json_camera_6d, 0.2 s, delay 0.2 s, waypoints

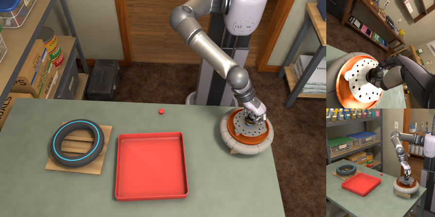R 329 33 985, -1 57 82, 86 43 -29, 26, tips 14 20 104, 21 57 105, 5 60 105, -9 36 47. Base. Camera 984, 0 -58 -81
{"arm": {"position": [0.329, 0.033, 0.985], "rotation": [0.517, -0.699, 0.494, 0.856, 0.428, -0.291], "gripper": 0.026, "thumb": [0.014, 0.020, 0.104], "index": [0.021, 0.057, 0.105], "middle": [0.005, 0.060, 0.105], "ring": [-0.009, 0.036, 0.047]}, "base": [0.000, 0.000, 0.000]}

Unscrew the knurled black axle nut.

{"arm": {"position": [0.328, 0.033, 0.983], "rotation": [-0.372, -0.753, 0.543, 0.928, -0.303, 0.215], "gripper": 0.011, "thumb": [0.013, 0.036, 0.099], "index": [0.019, 0.048, 0.103], "middle": [0.005, 0.052, 0.103], "ring": [-0.009, 0.035, 0.048]}, "base": [0.000, 0.000, 0.000]}
